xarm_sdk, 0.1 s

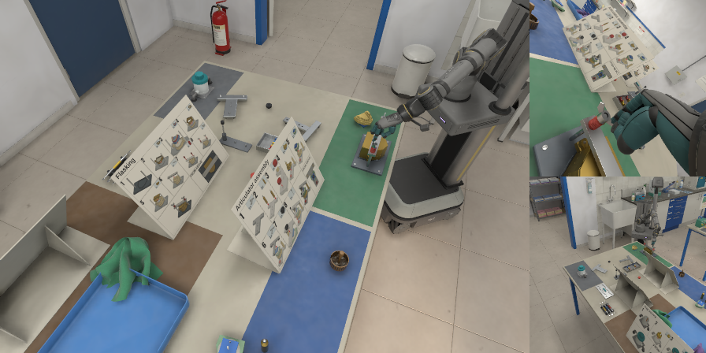R 603 247 144, 17 -4 -98, 96 -22 18, 0, tips 18 37 68, 13 50 107, 5 37 63. Base. Camera 1254 1004 1032, -18 -61 -77, -96 29 -1
arm.set_servo_cartesian([603.5, 246.6, 144.5, 169.8, 0.0, 77.0])
arm.set_gripper_position(0)
arm.move_thumb(17.9, 37.3, 67.7)
arm.move_index(12.9, 50.3, 107.0)
arm.move_middle(5.1, 36.7, 62.5)
base.move(0.0, 0.0, 0.0)

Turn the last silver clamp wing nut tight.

arm.set_servo_cartesian([599.1, 250.2, 143.3, 169.9, -0.1, 77.3])
arm.move_thumb(18.6, 37.4, 67.8)
arm.move_index(15.7, 32.2, 101.2)
arm.move_middle(5.2, 36.2, 63.2)
base.move(0.0, 0.2, 0.0)
